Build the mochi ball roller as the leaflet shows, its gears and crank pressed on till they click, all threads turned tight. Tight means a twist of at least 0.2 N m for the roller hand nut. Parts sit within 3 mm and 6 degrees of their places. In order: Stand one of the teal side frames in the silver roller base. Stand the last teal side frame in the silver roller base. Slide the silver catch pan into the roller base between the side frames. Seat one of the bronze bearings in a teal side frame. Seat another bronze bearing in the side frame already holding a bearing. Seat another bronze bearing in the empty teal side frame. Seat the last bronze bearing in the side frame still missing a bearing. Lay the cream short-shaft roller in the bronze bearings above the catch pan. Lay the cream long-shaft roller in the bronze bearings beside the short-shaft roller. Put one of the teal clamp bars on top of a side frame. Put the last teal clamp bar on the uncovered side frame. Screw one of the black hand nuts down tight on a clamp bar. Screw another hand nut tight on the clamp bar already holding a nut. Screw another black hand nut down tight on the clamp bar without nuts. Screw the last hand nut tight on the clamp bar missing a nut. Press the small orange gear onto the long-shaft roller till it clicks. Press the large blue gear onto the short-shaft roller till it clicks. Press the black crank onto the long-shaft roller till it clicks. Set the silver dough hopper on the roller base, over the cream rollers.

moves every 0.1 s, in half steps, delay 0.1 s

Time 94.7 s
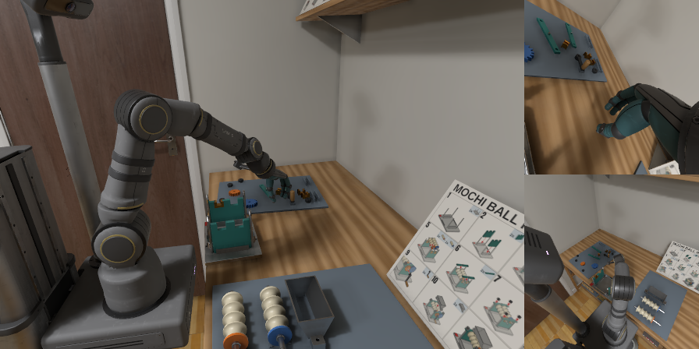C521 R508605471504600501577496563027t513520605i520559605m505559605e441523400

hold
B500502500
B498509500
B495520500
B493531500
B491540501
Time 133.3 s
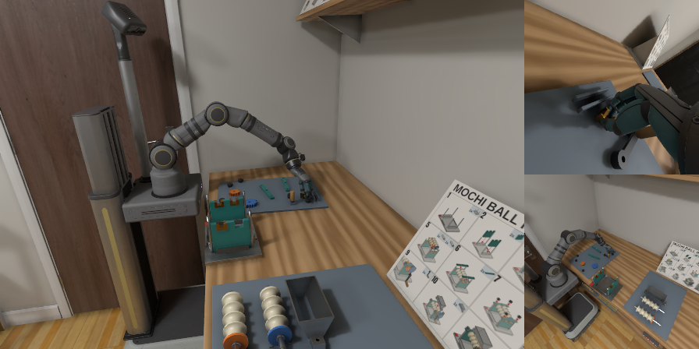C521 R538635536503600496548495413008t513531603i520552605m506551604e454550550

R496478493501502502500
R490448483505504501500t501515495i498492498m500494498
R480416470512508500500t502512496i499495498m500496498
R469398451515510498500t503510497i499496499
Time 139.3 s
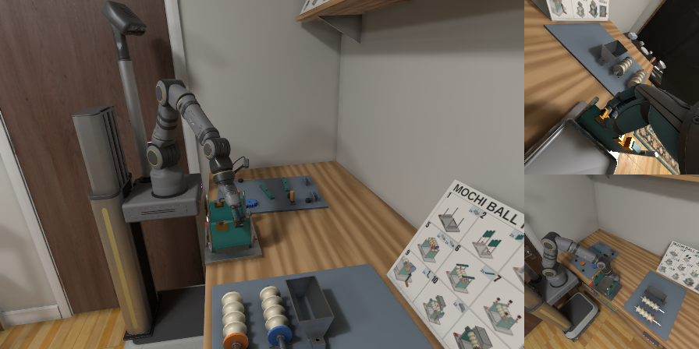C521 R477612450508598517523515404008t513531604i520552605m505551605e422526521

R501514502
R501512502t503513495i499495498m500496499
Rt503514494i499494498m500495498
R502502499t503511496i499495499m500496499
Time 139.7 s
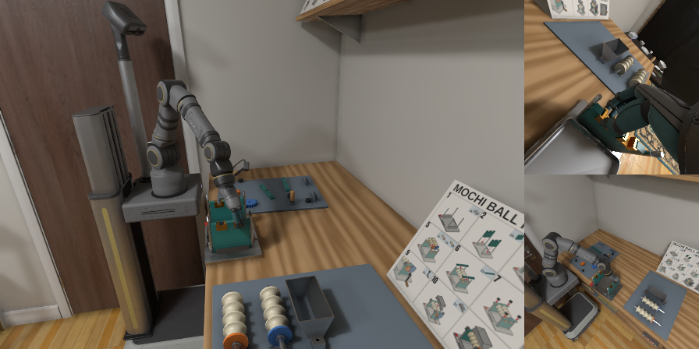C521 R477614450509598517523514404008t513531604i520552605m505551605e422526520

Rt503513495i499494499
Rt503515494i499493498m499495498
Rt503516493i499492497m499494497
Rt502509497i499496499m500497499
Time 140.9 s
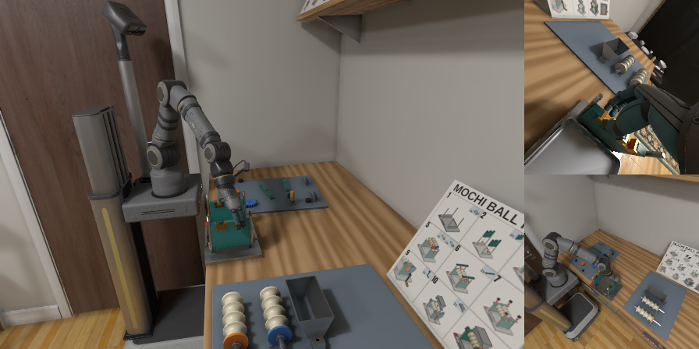C521 R477614450509598517523515404020t513525604i520557605m506557605e422526520

hold
Rt500499500
Rt500503500
hold
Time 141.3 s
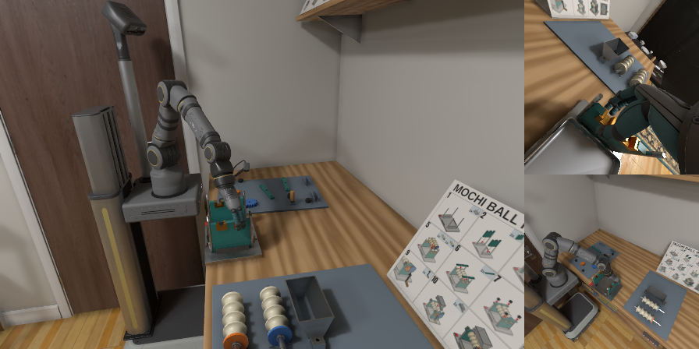C521 R477614450509598517523515404028t513518605i520558606m506558606e422526520

hold
hold
hold
R501500502
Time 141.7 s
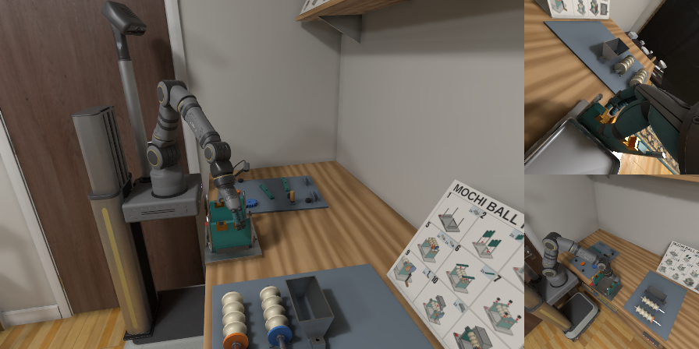C521 R477614450509598517523514404025t513520605i520558606m506558606e422526520

hold
hold
hold
hold
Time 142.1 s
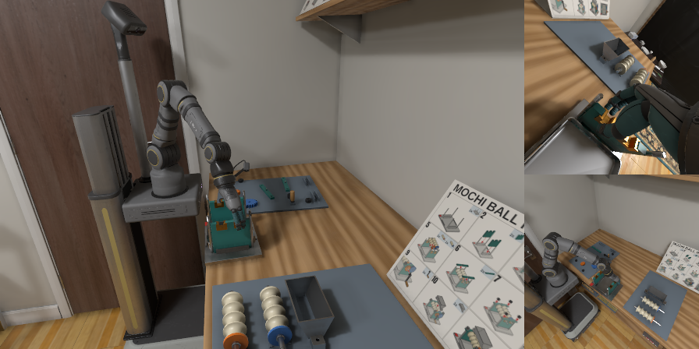C521 R477614450509598517523514404025t513520605i520558606m506558606e422526520

hold
hold
hold
hold
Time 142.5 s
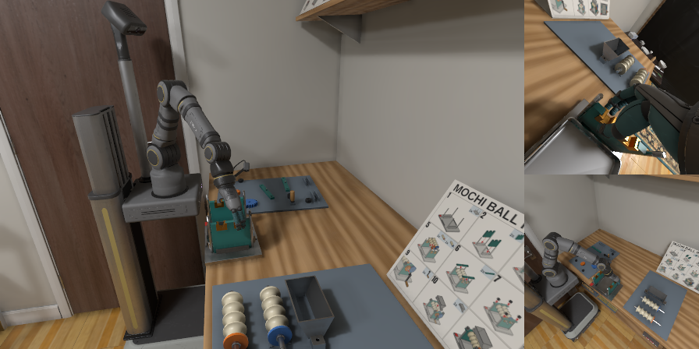C521 R477614450509598517523514404025t513520605i520558606m506558606e422526520

hold
hold
hold
hold
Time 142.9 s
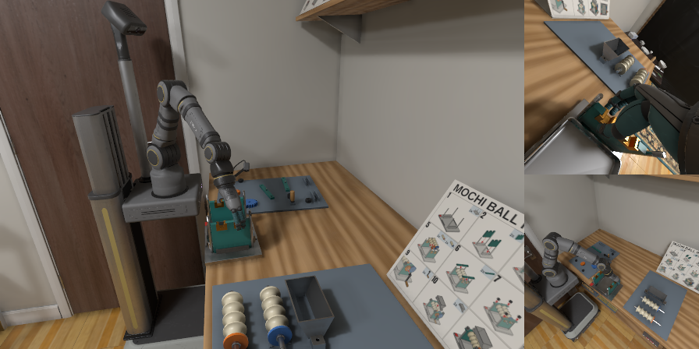C521 R477614450509598517523514404025t513520605i520558606m506558606e422526520

hold
hold
R503482501t500495500i500505500m500505500
R503464501500496500500t500489500i500511500m500511500
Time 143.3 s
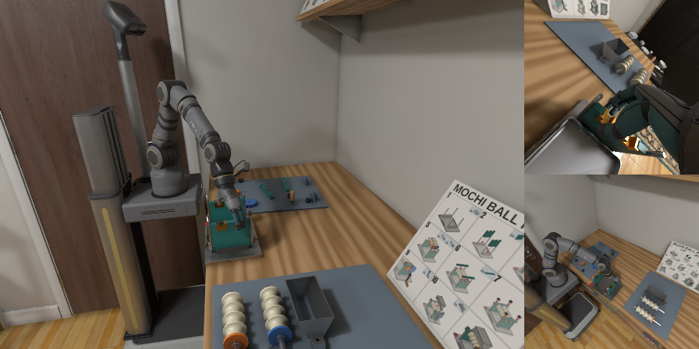C521 R477614450509598517523515404026t513520605i520558606m506559606e422526520

R509450495496482500500t500486500i500514500m500514500
R514446488493466500500
R522446483490454499500
R526446478488450495500
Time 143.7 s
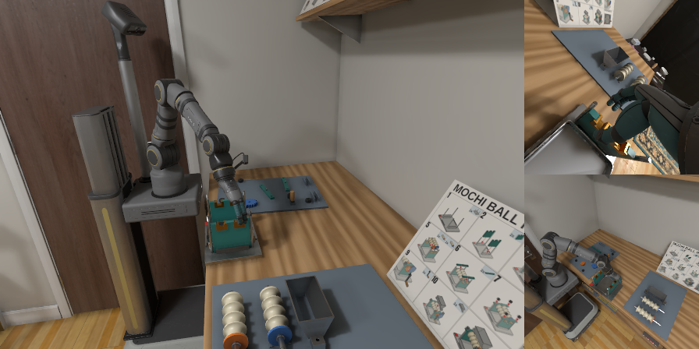C521 R479606448506599515536512407053t513507605i520572606m506572606e419525520

R530450476487450494500
R529454474488450491500
R530464471488450491500
R530474471489450488500
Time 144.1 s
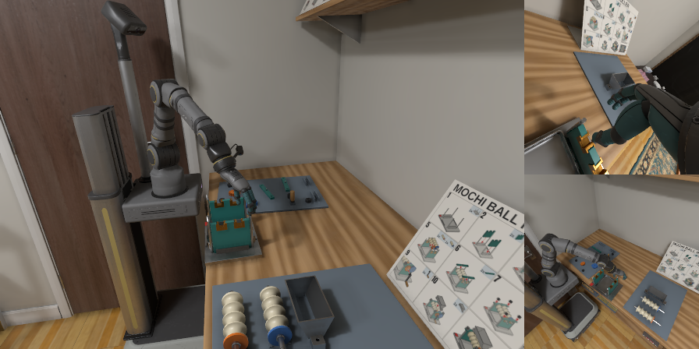C521 R484597444506599509563503423055t513506605i520573606m506573606e417526516

R530486471489452485500e485518451
R528494472490452483500
R526504473489452481500
R526514473488450479500
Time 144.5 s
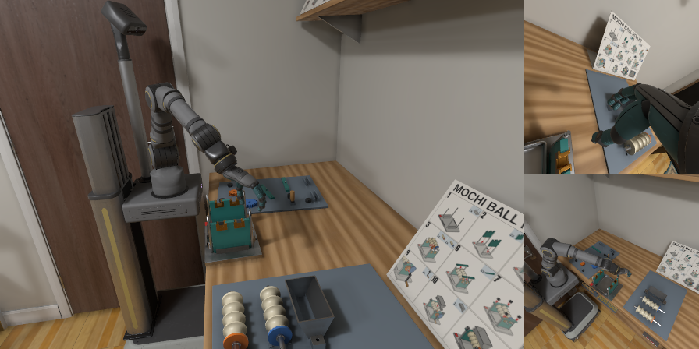C521 R489594438513599506584492446055t513506605i520573606m506573606e414530506

R525524476490450478500
R523532475489448476500
R521540476488450475500
R521548476487452473500
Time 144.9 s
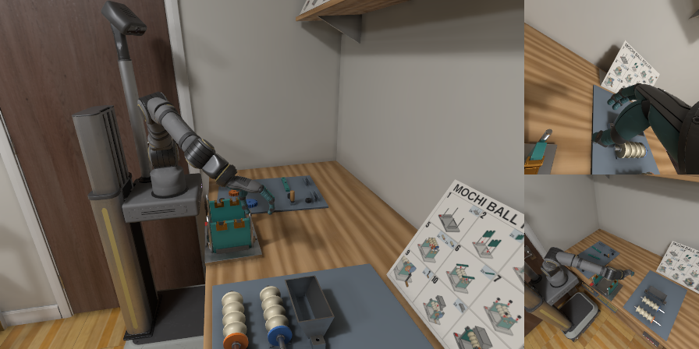C521 R494599434524597505594478476055t513506605i520573606m506573606e412539493

R519556477487454470500
R519558480487458470500
R515550482489468474500
R514536485492478479500
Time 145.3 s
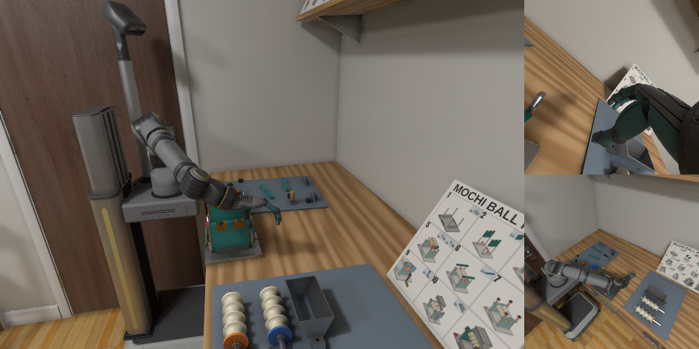C521 R498608430540592506592460505055t513506605i520573606m506573606e411554481

R508520491496488486500
hold
hold
R501500502
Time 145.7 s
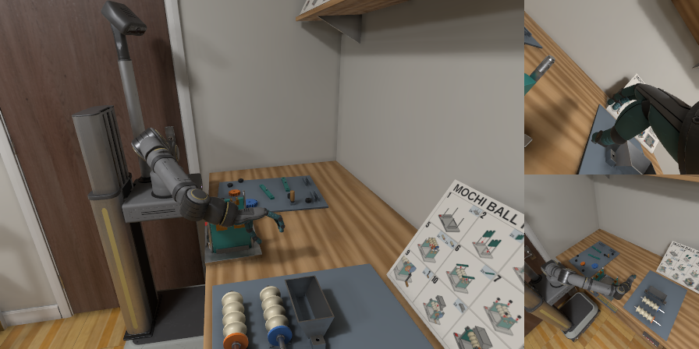C521 R499612428546588507587453513055t513506605i520573606m506573606e411560479

hold
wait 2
B499497500
B498487500
B496473500
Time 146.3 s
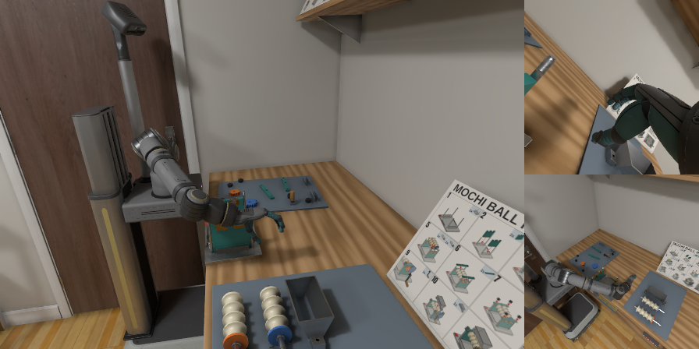C521 R499612428546588507587453512055t513506605i520573606m506573606e411560477

B493459500
B491449500
B490442500
B490440500
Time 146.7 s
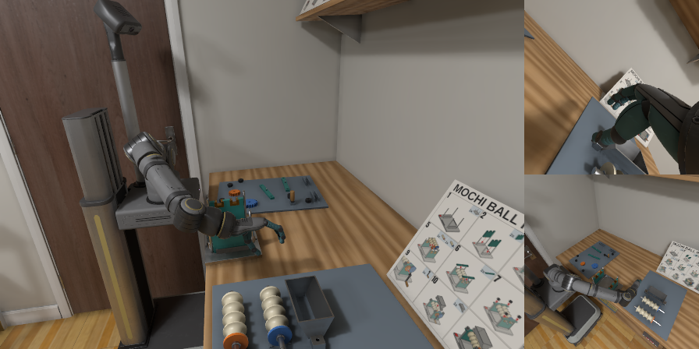C521 R499612409546588507587453512055t513506605i520573606m506573606e410560456

B490442500
B491448500
B493457500
B495469500
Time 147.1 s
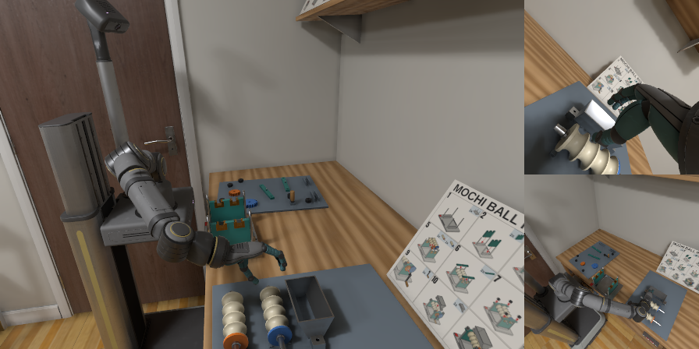C521 R498612384546588507587453512055t513506605i520573606m506573606e409560433

B497484500
hold
hold
hold
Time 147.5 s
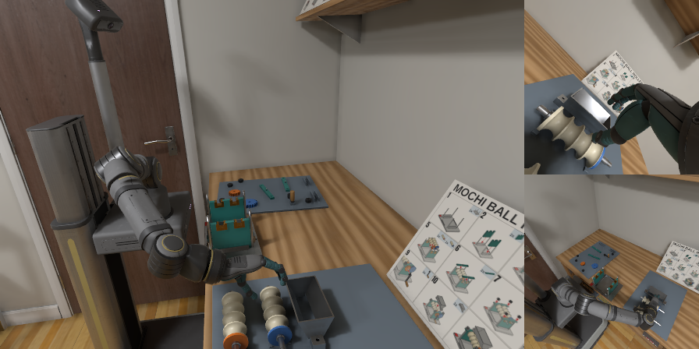C521 R497612379546588507587453512055t513506605i520573606m506573606e409560429

hold
hold
hold
R505486497
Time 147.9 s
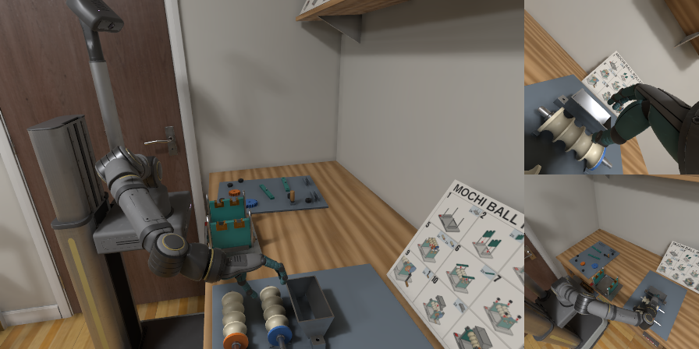C521 R498612378546588507587453512055t513506605i520573606m506573606e409560429

R513476490499502498500
R522486483496508493500
R525508479495510491500
R509534492498504497500
